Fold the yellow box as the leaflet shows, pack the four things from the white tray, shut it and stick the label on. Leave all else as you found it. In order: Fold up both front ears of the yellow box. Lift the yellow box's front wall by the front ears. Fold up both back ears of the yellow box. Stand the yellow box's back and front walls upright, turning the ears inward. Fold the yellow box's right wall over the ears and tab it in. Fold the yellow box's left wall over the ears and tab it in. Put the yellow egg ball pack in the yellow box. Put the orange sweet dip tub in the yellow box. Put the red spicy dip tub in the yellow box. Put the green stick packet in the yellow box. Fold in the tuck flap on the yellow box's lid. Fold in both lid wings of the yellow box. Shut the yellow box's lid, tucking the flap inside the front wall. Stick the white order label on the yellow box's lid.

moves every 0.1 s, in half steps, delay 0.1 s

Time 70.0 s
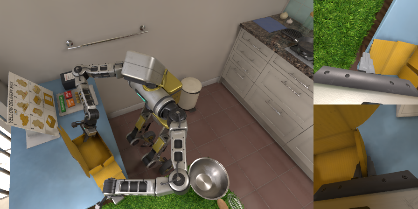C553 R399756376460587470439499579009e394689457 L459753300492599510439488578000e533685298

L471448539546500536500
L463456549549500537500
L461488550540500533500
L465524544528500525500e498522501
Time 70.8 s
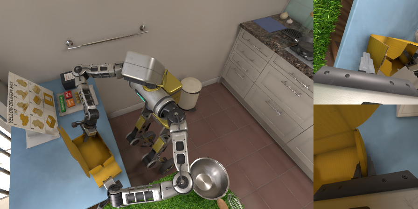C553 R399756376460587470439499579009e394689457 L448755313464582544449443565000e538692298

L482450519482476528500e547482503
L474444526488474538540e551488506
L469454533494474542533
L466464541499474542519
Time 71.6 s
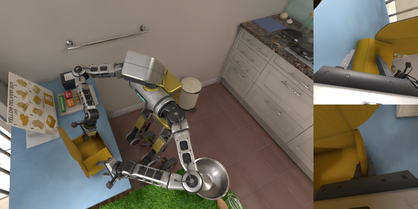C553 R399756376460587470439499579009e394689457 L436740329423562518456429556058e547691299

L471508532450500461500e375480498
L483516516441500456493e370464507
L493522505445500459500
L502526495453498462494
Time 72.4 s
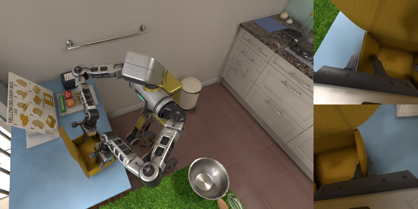C553 R399756376460587471439499579009e394689457 L431747335464586464439507579040e504684305

L507520491482500484500
L506512493492500491490
L505506491496500495488e496494502
L509506490498498496490e502490499
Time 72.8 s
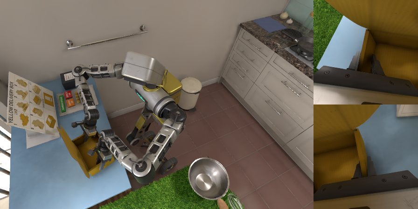C553 R399756376460587471439499579009e394689457 L432750334471584455440521577031e496685308

L509506490498498495490e500496500
L507508491498498495490
L504516494504498500490
L502524495512498508490
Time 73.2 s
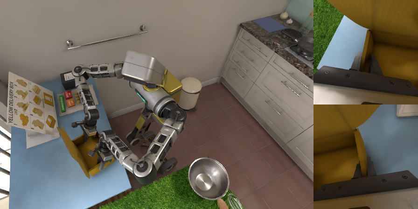C553 R399756376460587470439499579009e394689457 L432749333470585456440519578022e498683308

L498534496519498514490
L495542493522498515490
L497550493514498507500
L499552492504498498500
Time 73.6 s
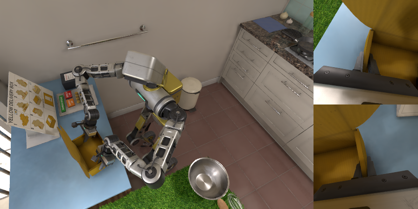C553 R399756376460587471439499579009e394689456 L432752333459586469439499579013e506687304

L500546496500498496495
L500542496
hold
L503540497
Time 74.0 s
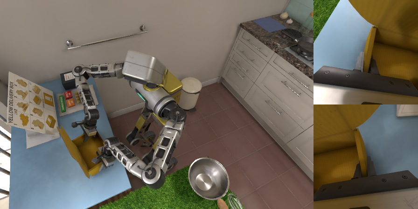C553 R399756376460587470439499579009e394689456 L432755332459586469439500579012e506689304

hold
L503538497503500497490
hold
hold
L501538497502500495504
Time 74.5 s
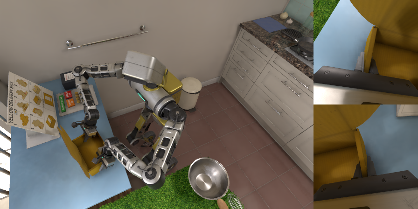C553 R399756376460587471439499579009e394689456 L432755332459586469438500579010e506689304

hold
L501536497503500497514
L501516497
L500490496497500499508e496488502
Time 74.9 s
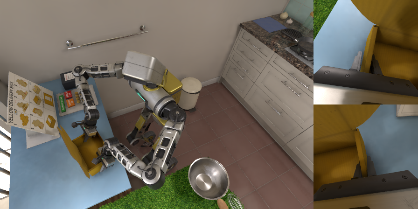C553 R399756376460587471439499579009e394689456 L432756333460587470439499579024e506690304

L498476501489500496500e478478510
L499472507483500490503
L501482506478500484500
L502492499477500482488
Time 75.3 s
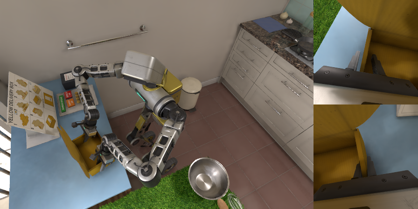C553 R399756376460587471439499579009e394688456 L432751333466586462439511579035e502686305

L502496495484500489500
L504500494494500496500
hold
hold
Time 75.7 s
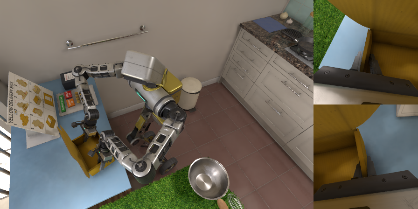C553 R399756376460587470439499579009e394688457 L433750332472584454440523577023e497684308

L500502500500500500490
hold
L500502500
hold
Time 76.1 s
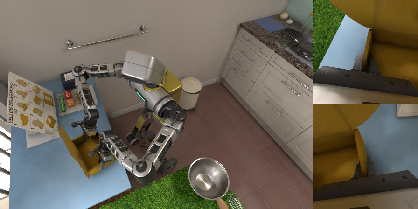C553 R399756376460587470439499579009e394688457 L433750332472584454440522577018e497684308

L500506500503498503491
L498514501510498509500
L497524499516498512500
L495532498520498515500
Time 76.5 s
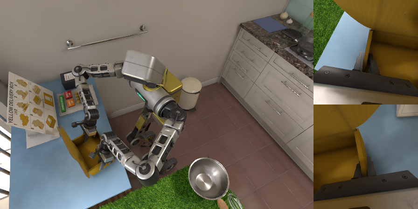C553 R399756376460587470439499579009e394688457 L433750332468585459440515578015e500685306

L494540496516498512500
L496540495509498505495e509514496
L498534496e496512502
L500540496e496516502
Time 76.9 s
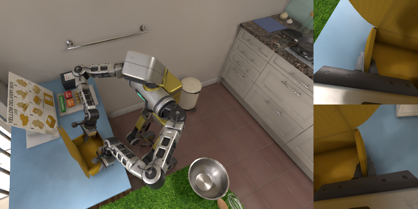C553 R399756376460587471439499579009e394689457 L432754332460586469439500579010e507688303

L500542496
L501538497501498497504
hold
hold
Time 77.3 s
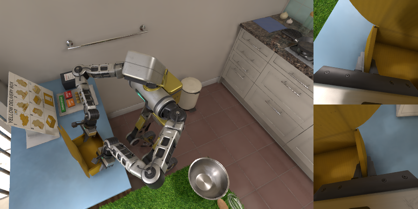C553 R399756376460587471439499579009e394689457 L432755332460587469439500579010e506688304

hold
hold
hold
R498492495501500502517 L500508496500500500517
R498476495 L504480498500500500520
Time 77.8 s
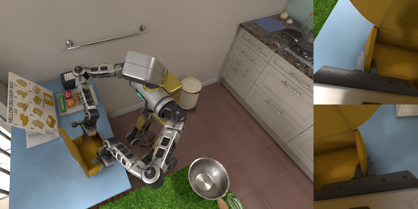C553 R399756376460587471439499579009e394689457 L432756332461587469439500579009e506688304

R515438509498500501500 L517442510
R537406530e498448525 L532412528501498502503e509482496
R540400548e501442537 L542406532508498492500e519444494
R527414562 L546416519514500483503
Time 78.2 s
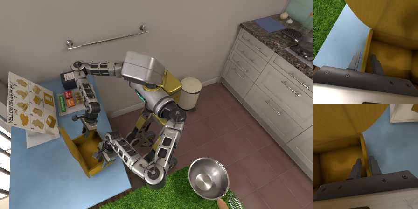C553 R403743379460586470439499579026e394682459 L435744335461587469438500579032e508685303

R496450585502500499500 L547432482519500474500
R468486601504494498503 L550452445525500467503
R456504604512472497500e539502644 L546468425525500467500
R454508601522450495525e552504639 L543480423524500470500
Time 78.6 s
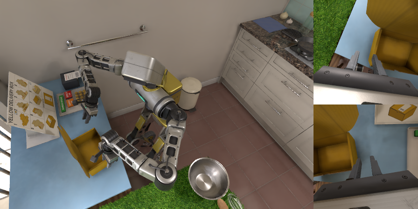C553 R401731400462587470435498576029e396678479 L447728330481597485438500579038e518675300

R455506598525442493500e558514619 L537486429520500476500
R457508597527440492500 L529490442515500480500
R455508598527438492521 L522492460511500484500
R453506601528434494500 L509496481
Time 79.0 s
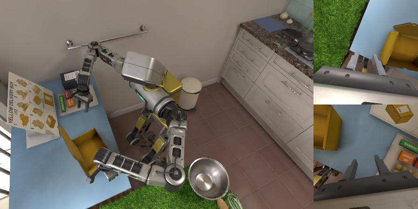C553 R392733421479594474409491540066e409680506 L455725315498600499439499579038e526675299

R452508606528432494521 L502500495501500497500
R452510610530430494500
R450516611530432494514
R451530607528436494500
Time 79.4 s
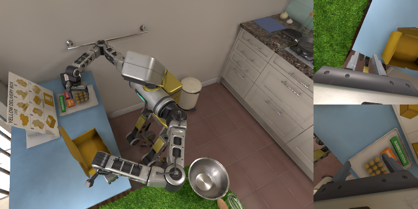C553 R381734445495599488401493488105e417683515 L455725314500600501439500579038e526675299

R457542595522448495500
R468540573514472498500
R479530546
R489516520
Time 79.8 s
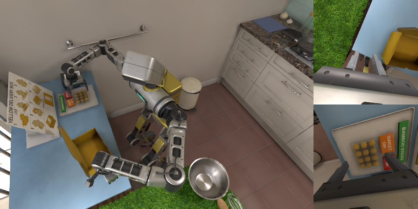C553 R373742464501600500409500459107e420685518 L455725314500600500439500579038e526675299

hold
R500500500500500500500
hold
hold
R499530498
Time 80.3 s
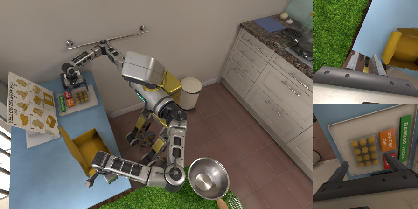C553 R373743465500600500409500459107e421685519 L455725314500600500439500579038e526675299

R498556501500500500497
R499550503
R500530500500500500497
R502518499
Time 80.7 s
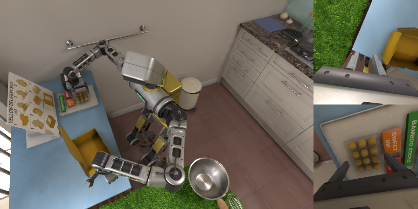C553 R372752466500600500409500459104e420685518 L455725314500600500439500579038e526675299

R500512500500500500497
hold
R499502498498500501497
hold
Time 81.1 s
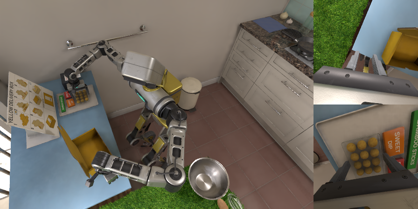C553 R372755466501600500409501459098e420686518 L455725314500600500439500579038e526675299

R500500500500500500497
hold
R500490500500500500497
R500444500
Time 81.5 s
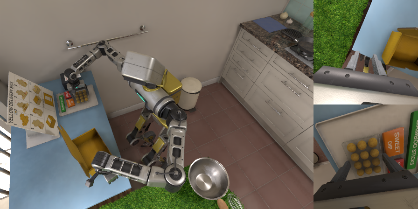C553 R372755465500600500409500459093e420686518 L455725314500600500439500579038e526675299

R502400490501500502497
R513406451500496500497
R522438410500494500497
R527468386502492499497e444474442 Le498500501
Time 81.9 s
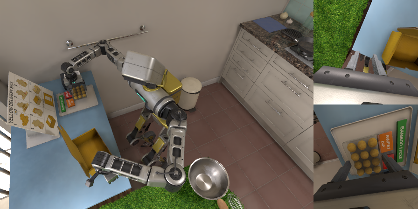C553 R374739461500600499409500458092e419684517 L455725314500600500439500579038e526675299

R531484377500488500497e440468428
R531490375500488500497
R533492376500488500497
R533492375500488500497
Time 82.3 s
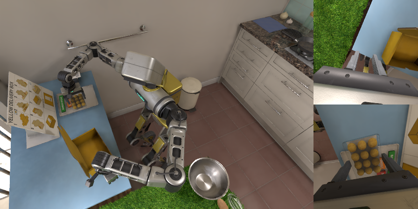C553 R380734434500600500413500451091e406679502 L455725314500600500439500579038e526675299

R533492375497488499497
R538494377497488499497e469480394
R544492380500490500497e478480390
R558494387500490500497e488484392
